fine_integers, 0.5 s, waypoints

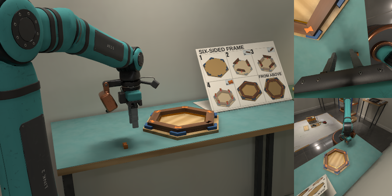R 516 -227 72, 1 0 -100, -99 -16 -1, 41. Camera -580 -197 455, 96 -7 -26, -9 -99 -6
51635,-22719,7231,-23878,20395,-105,4118

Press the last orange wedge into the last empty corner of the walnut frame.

46479,-18876,4601,-23499,20762,-7,4119
